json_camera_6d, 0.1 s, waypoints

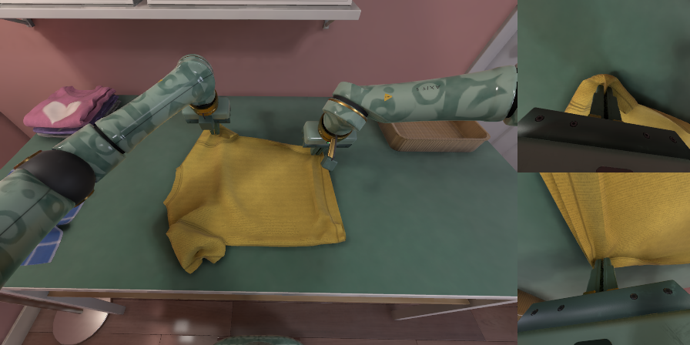R 157 -61 587, -3 28 96, -100 0 -4, 3. L -129 -126 629, 0 31 95, 100 -1 1, 3. Base. Head 0 52. Camera 456, 0 -62 -78
{"right": {"position": [0.157, -0.061, 0.587], "rotation": [0.011, 0.961, -0.277, -0.999, 0.001, -0.036], "gripper": 0.003}, "left": {"position": [-0.129, -0.126, 0.629], "rotation": [-0.008, -0.951, 0.308, 1.000, -0.007, 0.005], "gripper": 0.003}, "base": [0.000, 0.000, 0.000], "head": [-0.001, 0.901]}

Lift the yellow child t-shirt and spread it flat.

{"right": {"position": [0.157, -0.063, 0.584], "rotation": [0.003, 0.963, -0.268, -1.000, -0.004, -0.028], "gripper": 0.001}, "left": {"position": [-0.129, -0.126, 0.612], "rotation": [-0.008, -0.948, 0.319, 1.000, -0.007, 0.006], "gripper": 0.002}, "base": [0.000, 0.001, 0.000], "head": [-0.001, 0.890]}
